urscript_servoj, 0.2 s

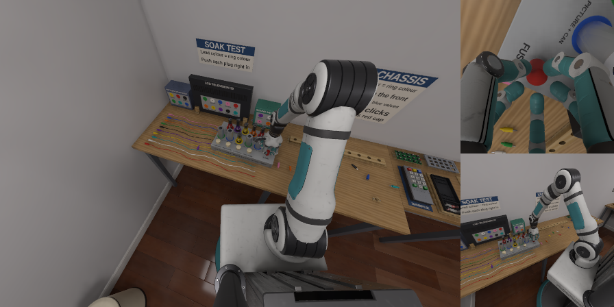R joints 6 31 116 -1 33 39, 526 -53 104, 0 -1 -100, 71 -70 1, 32, tips 0 -24 147, 23 -8 146, 14 19 146, -14 19 146, -23 -8 146. Torso joints 724. Base. Camera 13 185 857, 55 -1 -84, -2 -100 0
servoj([0.1115, 0.5368, 2.0311, -0.0118, 0.5688, 0.6807])
rq_move(203)
set_thumb([0.000, -0.024, 0.147])
set_index([0.023, -0.008, 0.146])
set_middle([0.014, 0.019, 0.146])
set_ring([-0.014, 0.019, 0.146])
set_little([-0.023, -0.008, 0.146])
set_torso([0.724])
set_base([0.000, 0.000, 0.0000])

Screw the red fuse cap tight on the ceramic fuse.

servoj([0.1128, 0.5377, 2.0325, -0.0096, 0.5645, 0.2326])
set_thumb([0.000, -0.025, 0.146])
set_index([0.024, -0.008, 0.147])
set_ring([-0.014, 0.020, 0.146])
set_base([0.000, 0.000, 0.0001])
